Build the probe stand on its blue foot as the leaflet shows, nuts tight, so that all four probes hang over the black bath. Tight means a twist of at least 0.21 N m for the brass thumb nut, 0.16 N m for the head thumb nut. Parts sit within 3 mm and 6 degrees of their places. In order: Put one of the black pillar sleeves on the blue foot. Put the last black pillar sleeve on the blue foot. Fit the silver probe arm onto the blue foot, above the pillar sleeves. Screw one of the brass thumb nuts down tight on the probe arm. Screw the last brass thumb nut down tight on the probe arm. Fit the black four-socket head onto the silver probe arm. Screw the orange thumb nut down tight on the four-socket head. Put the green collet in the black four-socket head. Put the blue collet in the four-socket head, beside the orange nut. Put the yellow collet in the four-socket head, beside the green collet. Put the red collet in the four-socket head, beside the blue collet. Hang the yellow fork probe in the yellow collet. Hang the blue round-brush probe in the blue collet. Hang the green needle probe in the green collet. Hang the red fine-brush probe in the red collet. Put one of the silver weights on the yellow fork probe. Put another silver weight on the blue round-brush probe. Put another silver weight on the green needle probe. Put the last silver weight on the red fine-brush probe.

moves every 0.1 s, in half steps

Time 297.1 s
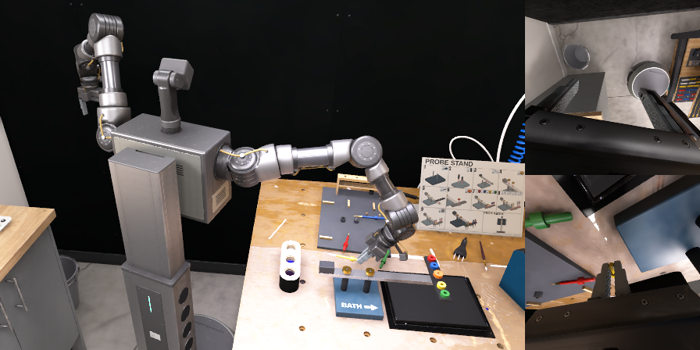C530 R591755540452586518464500407008e582649549 L319682684500600500592500461110e361579640

R505484496497500497500
R509466489496500493500
R515444484494500487500
R521426479493502482500
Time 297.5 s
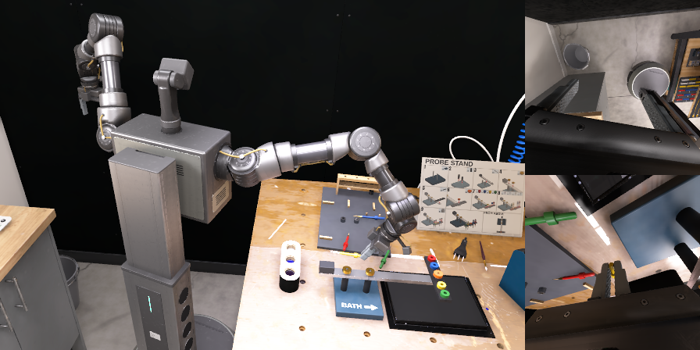C530 R594746538459590515464499407008e581643552 L319682684500600500592500461110e361579640

R528410474490502479500
R531404471489500478500
R531402471489500478500
R532400470489502478500
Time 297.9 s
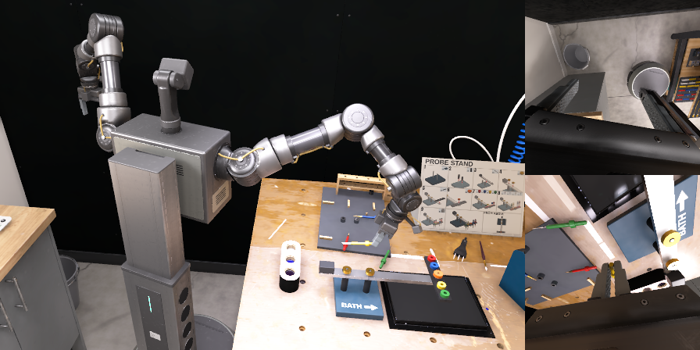C530 R600726532474596509463498407008e575628559 L319682684500600500592500461110e361579640

R534400469489502478500
R535406464489500475500
R546422455485500468500
R558442445480502459500
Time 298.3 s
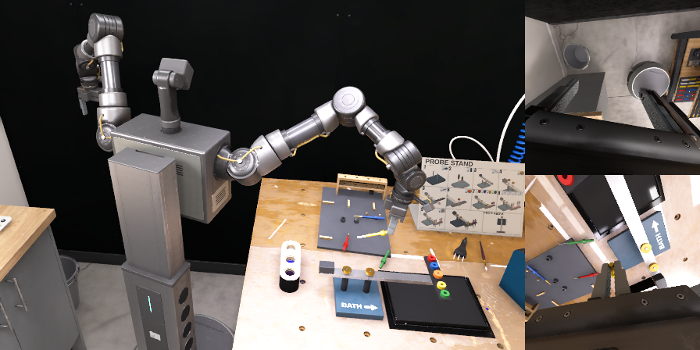C530 R609708523495600499462498408008e569616563 L319682684500600500592500461110e361579640

R568466439478502450500
R576484432475502443500
R576492429475502440500
R578490428473502438500
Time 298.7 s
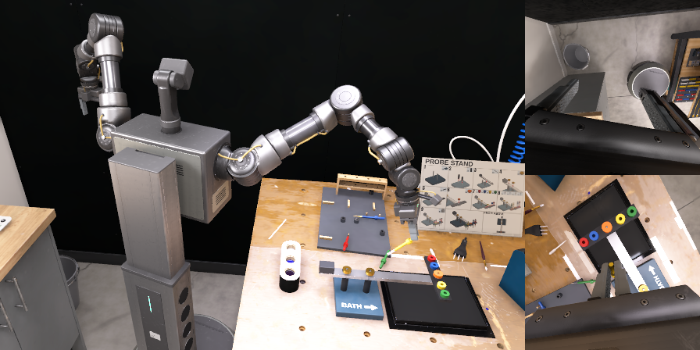C530 R625704509535592483459498409008e568618570 L319682684500600500592500461110e361579640

R578486425473504438500
R578484422475502440500
R570484432477502446500e522540489
R560488441480502452500
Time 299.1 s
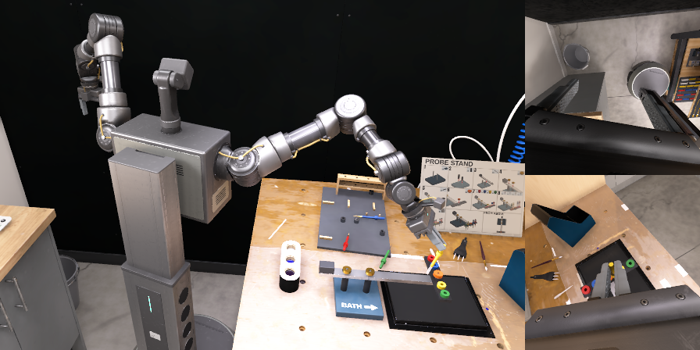C530 R640700495567567468457500410008e572625570 L319682684500600500592500461110e361579640

R538502465488500468500
R517516483494500484500
R505516496
hold
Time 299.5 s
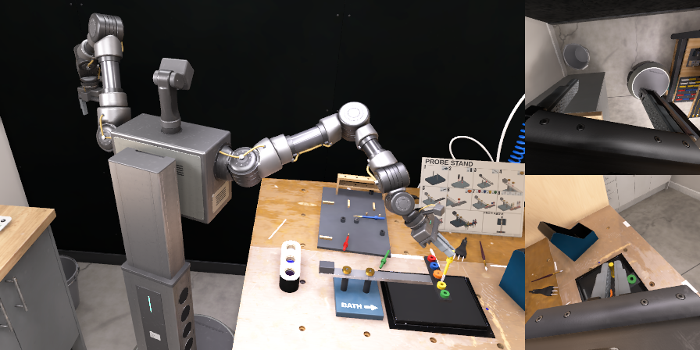C530 R644702491574558465457500410008e575631568 L319682684500600500592500461110e361579640

R497502500499500498500
R499500498
hold
hold
hold
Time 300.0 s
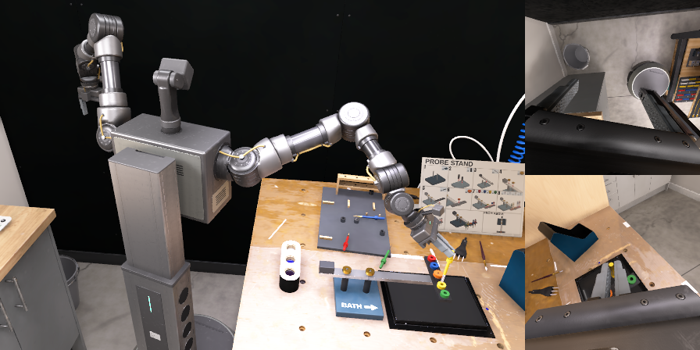C530 R644702491574557465457500410008e575631568 L319682684500600500592500461110e361579640

R500506500
R502512499
R502514499
R500514500
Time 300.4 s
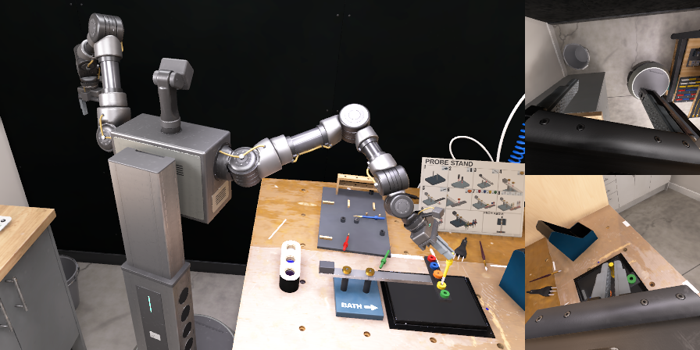C530 R644705491574557465457500410008e575633568 L319682684500600500592500461110e361579640

R500512500
R500510500
hold
R498502501
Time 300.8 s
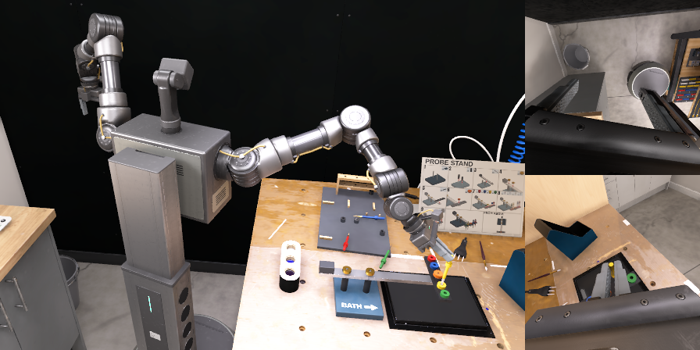C530 R644706491574557465457500410008e576634568 L319682684500600500592500461110e361579640

hold
hold
R500514500
R500528500
R500536500
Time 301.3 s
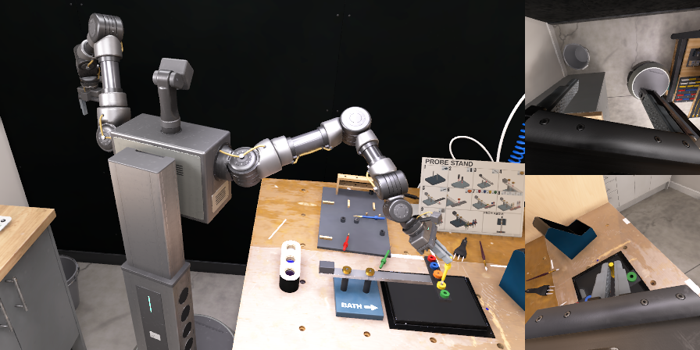C530 R644709491574557465457500410008e576635568 L319682684500600500592500461110e361579640

R500540500
R500542500
R500544500
R500544500
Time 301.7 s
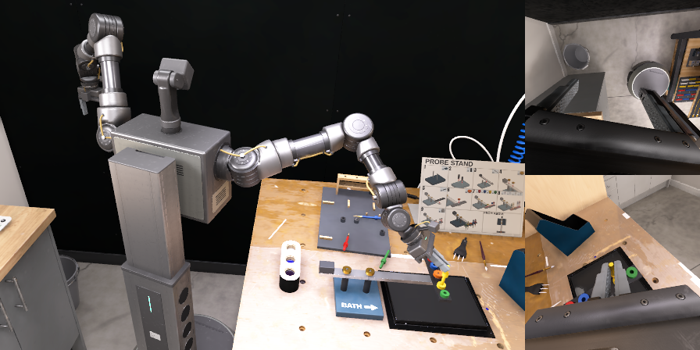C530 R644717491574557465457500410008e578640566 L319682684500600500592500461110e361579640

R499544498
R500534500
R500522500
R498512501
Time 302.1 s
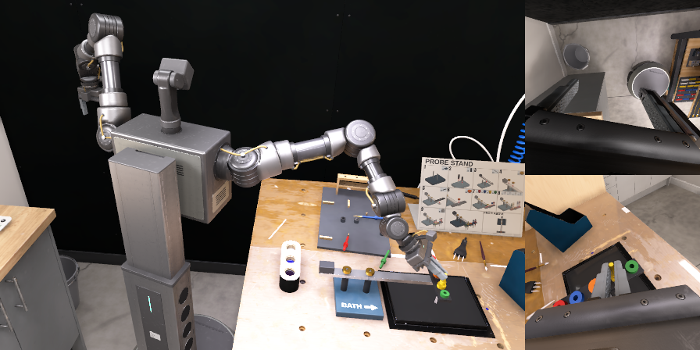C530 R644726491574557465457500410008e579645565 L319682684500600500592500461110e361579640

hold
hold
hold
hold
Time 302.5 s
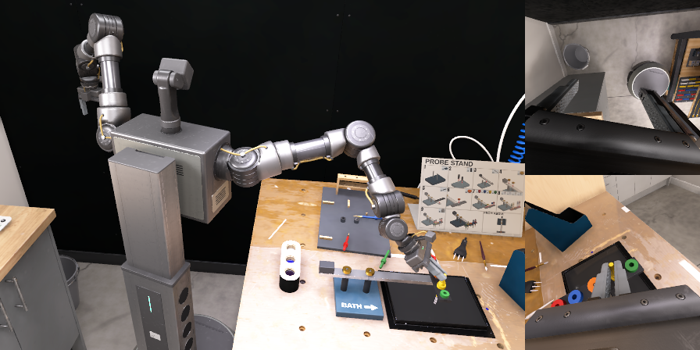C530 R644726491574557465457500410008e580645564 L319682684500600500592500461110e361579640

R500500500500500500512
hold
hold
hold
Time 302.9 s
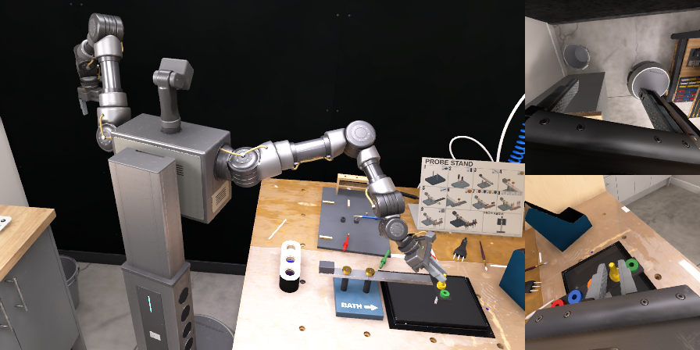C530 R644726491574557465457500410020e580645564 L319682684500600500592500461110e361579640

R500496500
R500482500
R500468506501500502500
R498470531502500506500
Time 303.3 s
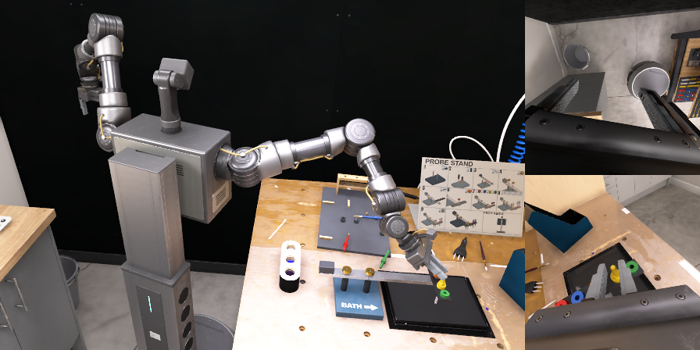C530 R644723491574558465457500410020e579643566 L319682683500600500592500461110e361579640

R494480561503498513500e481466543
R492494589504496520500e474464556
R491504606507496523500e471468562
R489512613508496525500e470474563
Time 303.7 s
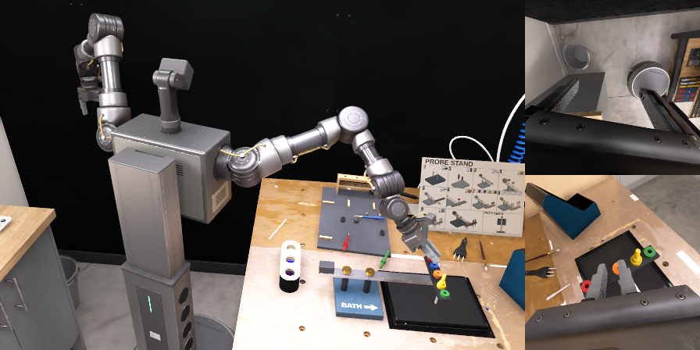C530 R642721508567568469459498409020e574636577 L319682684500600500592500461110e361579640

R489512613508496525507e470476554
R490508611508496525500e469476550
R489506613508496525500e469480547
R489504613507494526500e472478538
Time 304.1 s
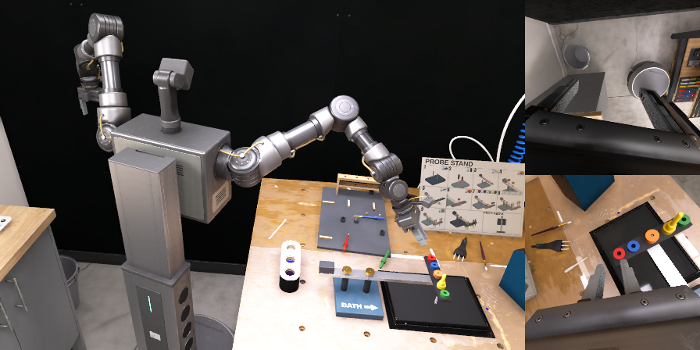C530 R640723529556579474462497408027e568632588 L319682684500600500592500461110e361579640

R487504614508494525500
R487504614508494525500
R489504613508494525500
R490506611510494523500
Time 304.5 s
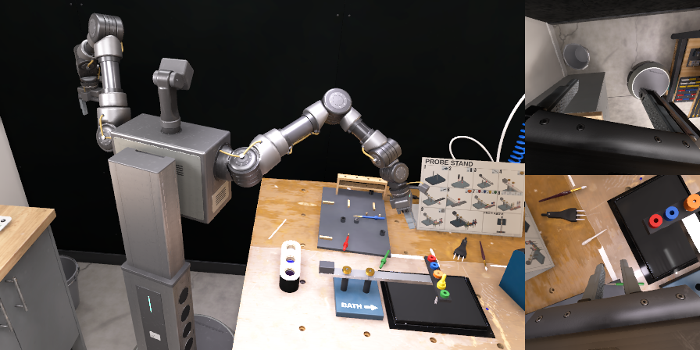C530 R638724556540590481467495406027e562628595 L319682684500600500592500461110e361579640

R489510613511494525500
R487522611510494523500
R488536605508494522500
R488550600510494521500
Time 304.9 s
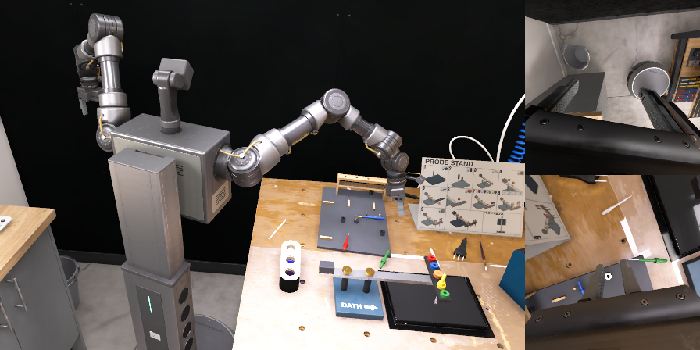C530 R635728579525596489472496404027e562630597 L319682684500600500592500461110e361579640

R491558594510494521500
R491562594508494519500
R492562592510496518500
R491560587510496518500e526580491
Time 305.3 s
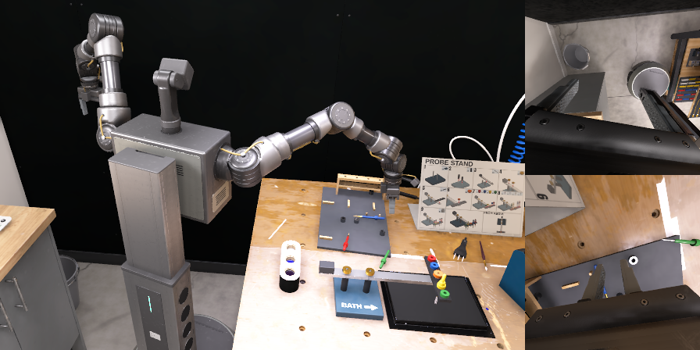C530 R633741599511599495476498403027e567642595 L319682684500600500592500461110e361579640

R492554573509496516500e525590489
R495548546e518578493
R497540521e508554493
R498522504503500500500e505528496 Le500500500
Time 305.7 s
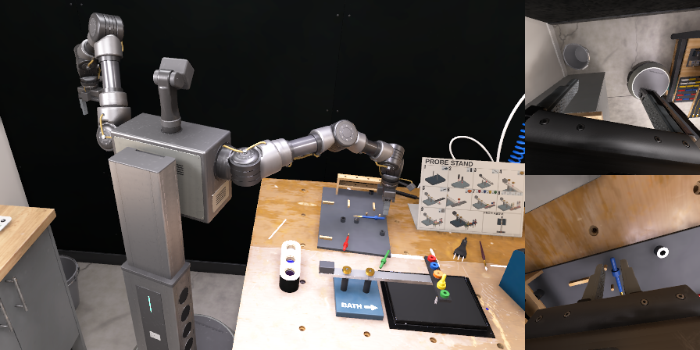C530 R632751610504600499478500403027e570657594 L319682684500600500592500461110e360578640

hold
hold
R501498502
hold
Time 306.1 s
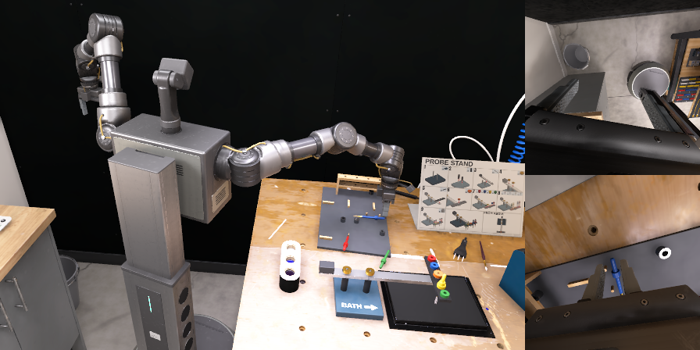C530 R632752610504600500478500403027e571659594 L319682684500600500592500461110e361579640

hold
R499510498
R499522498500502500500
R500530500e505536493
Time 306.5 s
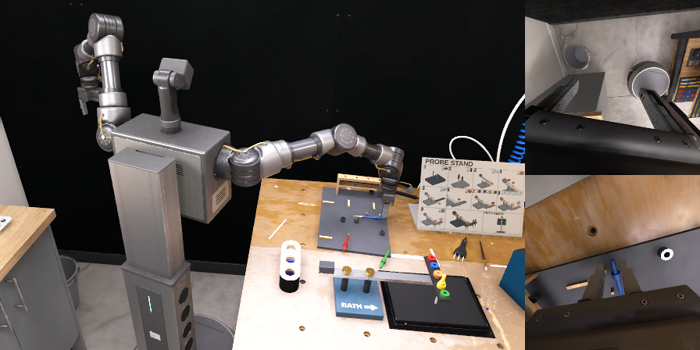C530 R632754610504600500477500403027e571660593 L319682684500600500592500461110e361579640

R502534499500502500500e508544491
R502532499e506538489
R502524499e505530490
R500512500e503516495
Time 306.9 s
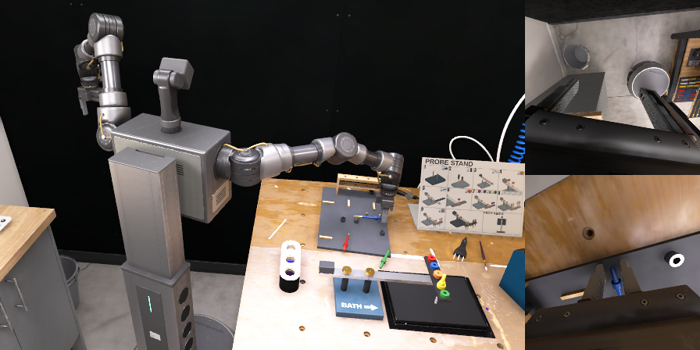C530 R632760610504600499476500403027e572668591 L319682684500600500592500461110e361579640

Re502506499
hold
R500500500500500500480
R500500500
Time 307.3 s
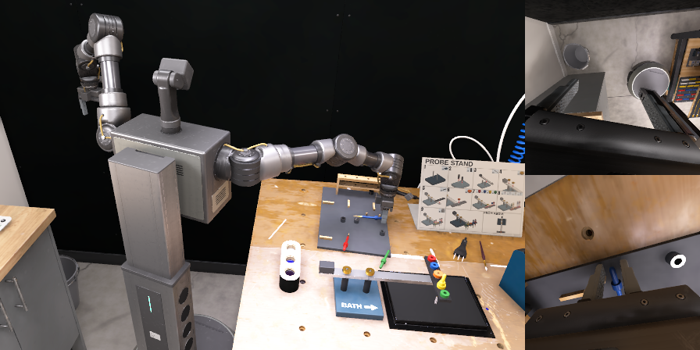C530 R632761610504600499476500403027e572669591 L319682684500600500592500461110e361579640

hold
hold
hold
hold
R500496500500500500497
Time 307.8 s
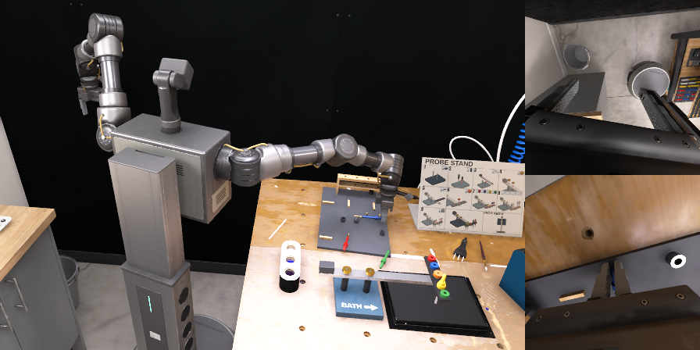C530 R632761610504600499476500403009e572669591 L319682684500600500592500461110e361579640

R500484500
R500470500
R500464500
R499466498
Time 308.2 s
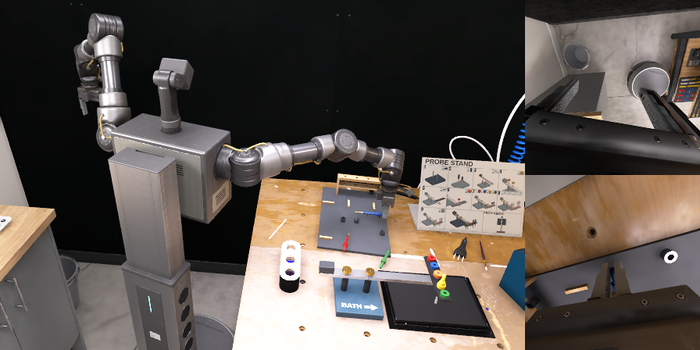C530 R632756610504600500476501403009e571665592 L319682684500600500592500461110e361579640

R499480498
hold
R500500500
hold
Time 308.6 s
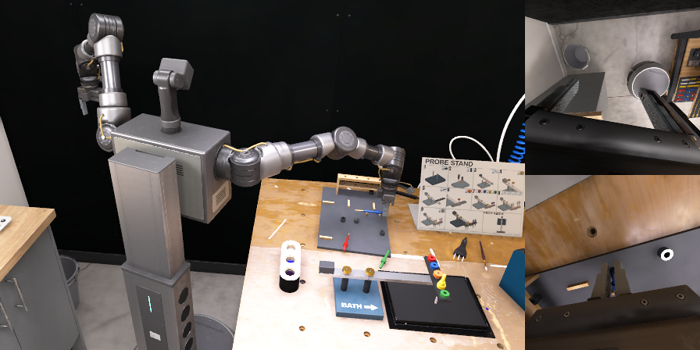C530 R632754610504600499476500403009e571663593 L319682684500600500592500461110e361579640

R499498498
R501484492497500497500
R503468482496500493500
R505444466495500485500
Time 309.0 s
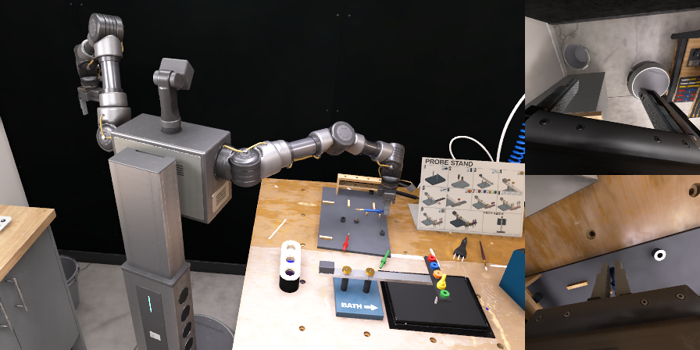C530 R633749607507600498476500403009e569659596 L319682684500600500592500461110e361579640

R509424452496500480500
R511408446493502477500
R512402440492502475500
R510400438492500475500
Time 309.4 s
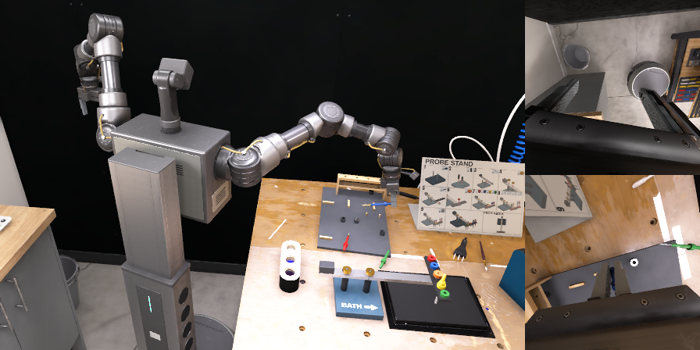C530 R635730596524597494476500403009e560646606 L319682684500600500592500461110e361579640

R510402438492500475500
R512404434493502474500
R514408430492502472500
R516426418490500467500
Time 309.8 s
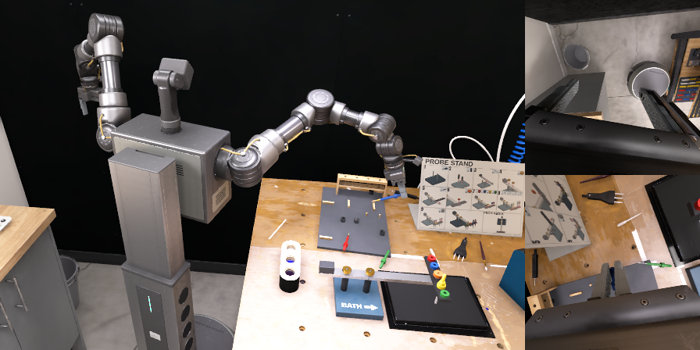C530 R638710581543590489475500403009e552636611 L319682684500600500592500461110e361579640

R519446405488500458500e476502524
R521468392487502454500e487526522
R520484388487502451500
R520490382485502449500
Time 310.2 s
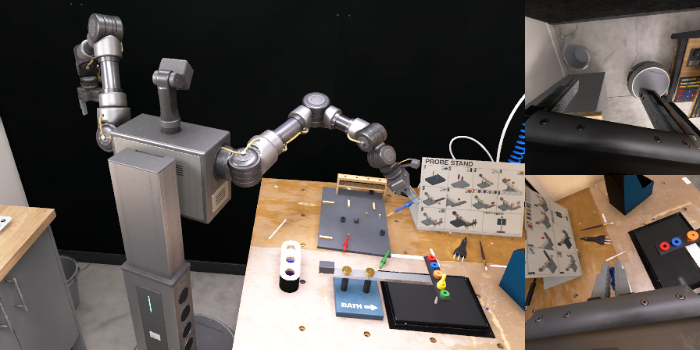C530 R642704559570569481474500403009e550640615 L319682684500600500592500461110e361579640

R519490384487502451500
R519488384487502451500
R517486385487502451500
R516484389487502451500
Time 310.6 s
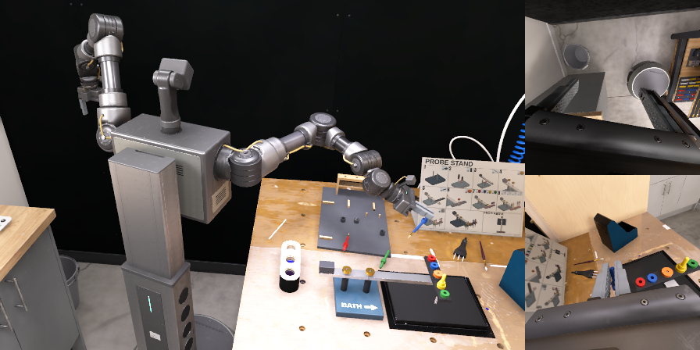C530 R645701534589538475473500404009e556659613 L319682684500600500592500461110e361579640

R512484395488500452500e529642460
R510484402489500457500e524656442
R511484411489500459500e526638425
R509496440494498468500
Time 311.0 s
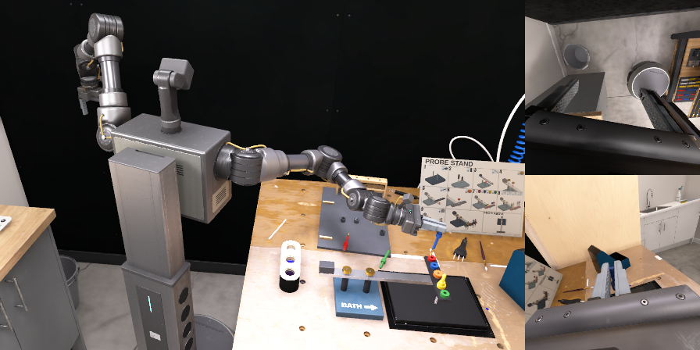C530 R647698515596509473473499404009e562687601 L319682684500600500592500461110e361579640

R502512469497498481500
R501514489
hold
hold
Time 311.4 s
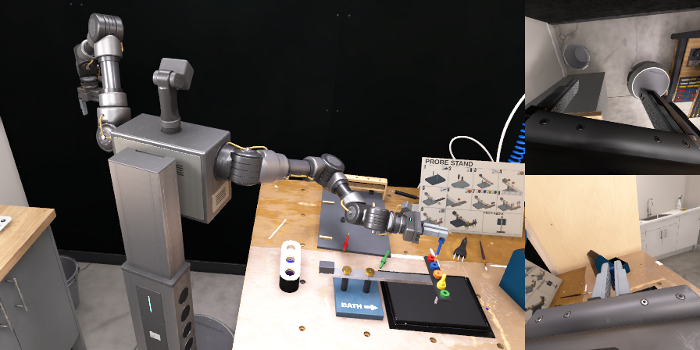C530 R648700513596504474474500404009e564693596 L319682684500600500592500461110e361579640

hold
R500502497502500499500
hold
R500502500
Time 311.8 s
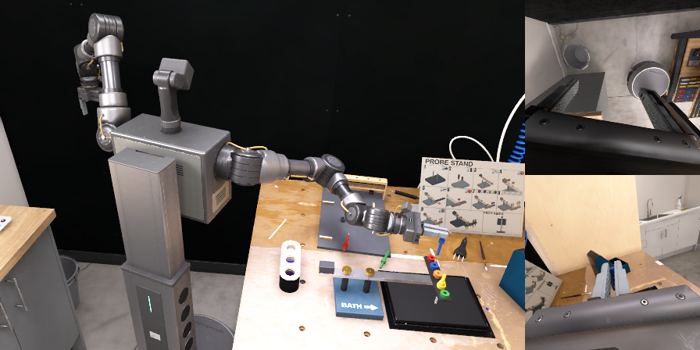C530 R648700512596503473473501404009e564693595 L319682683500600500592500461110e361579640

R500506500
R500512500499502498500
R502514499
R502514499500500500500
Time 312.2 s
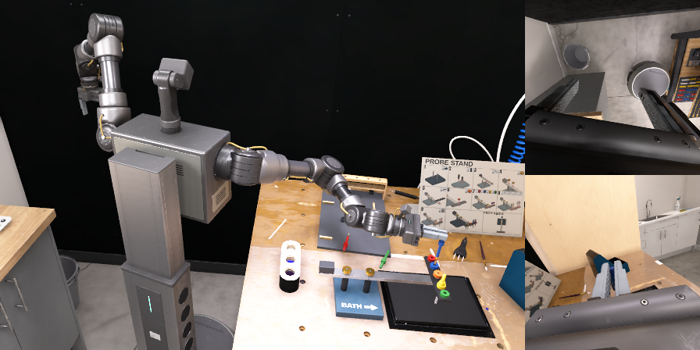C530 R648703512596503473473500404009e564695595 L319682684500600500592500461110e361579640

R499514498
R500512500
hold
R500500500
hold
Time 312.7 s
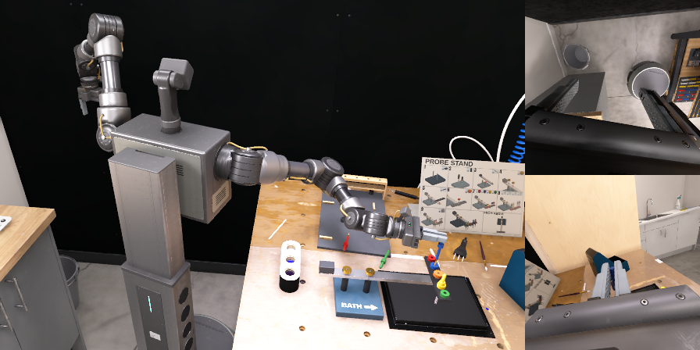C530 R648705512596503473473500404009e563696594 L319682684500600500592500461110e361579640

hold
R500514500
R500528500
R500538500
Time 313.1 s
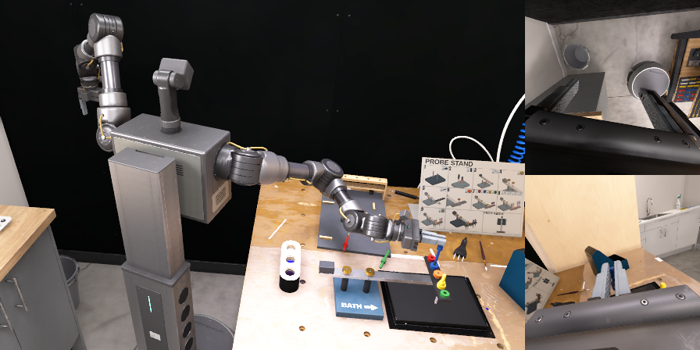C530 R648708512596503473473500404009e563698594 L319682684500600500592500461110e361579640

R500540500
R500544500
R500544500
R500544500
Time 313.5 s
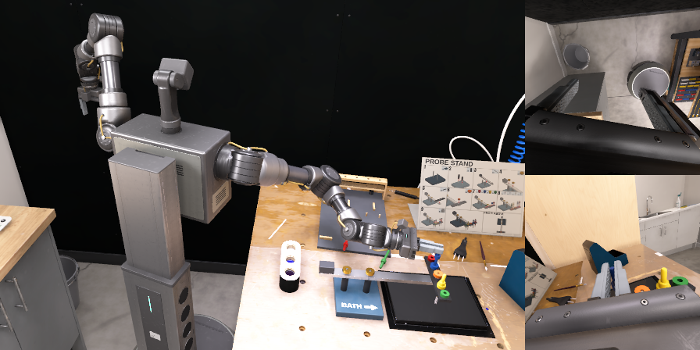C530 R648717512596503473473500404009e561703592 L319682684500600500592500461110e361579640

R499544498
R500534500
R500524500
R498512501
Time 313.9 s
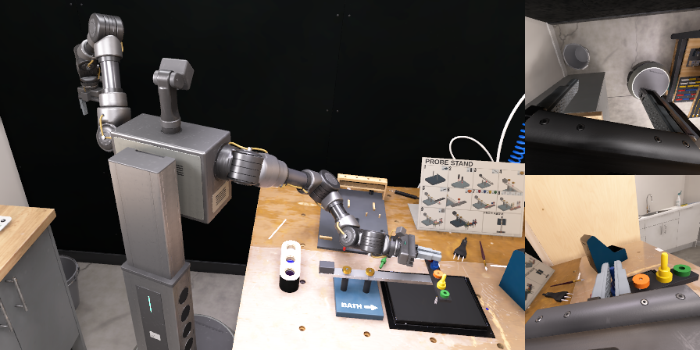C530 R648724512596503473473500404009e560708590 L319682684500600500592500461110e361579640

hold
hold
R500500500
R500500500500500500512
hold
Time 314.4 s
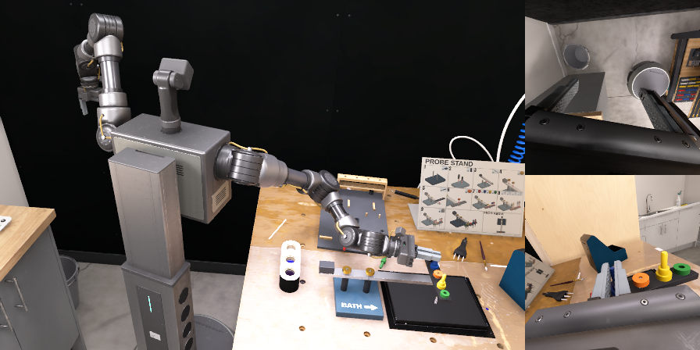C530 R648724512596503473473500404009e560708590 L319682684500600500592500461110e361579640

hold
hold
R500498500
R500482500
